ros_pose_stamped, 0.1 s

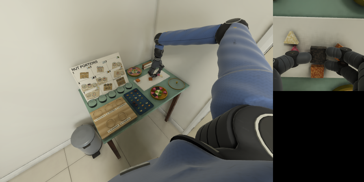R 787 -613 842, 0 0 -100, -10 99 0, 27, tips 0 -26 158, 15 24 160, -15 23 160. Base. Camera 127 -46 1537, 59 -32 -74, -47 -88 0
pose: {position: {x: 0.7871, y: -0.6129, z: 0.8420}, orientation: {x: 0.052, y: -0.999, z: 0.000, w: 0.000}}
gripper: {position: 0.0270}
thumb: {thumb_x: 0.0000, thumb_y: -0.0260, thumb_z: 0.1583}
index: {index_x: 0.0152, index_y: 0.0236, index_z: 0.1603}
middle: {middle_x: -0.0152, middle_y: 0.0235, middle_z: 0.1604}
base: {forward: 0.0000, left: 0.0000, turn_left: 0.000}

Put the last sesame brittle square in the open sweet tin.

pose: {position: {x: 0.7437, y: -0.6028, z: 0.8489}, orientation: {x: 0.096, y: -0.995, z: -0.002, w: 0.003}}
gripper: {position: 0.0119}
thumb: {thumb_x: 0.0000, thumb_y: -0.0200, thumb_z: 0.1562}
index: {index_x: 0.0152, index_y: 0.0193, index_z: 0.1587}
middle: {middle_x: -0.0152, middle_y: 0.0181, middle_z: 0.1584}
base: {forward: 0.0001, left: 0.0000, turn_left: 0.000}
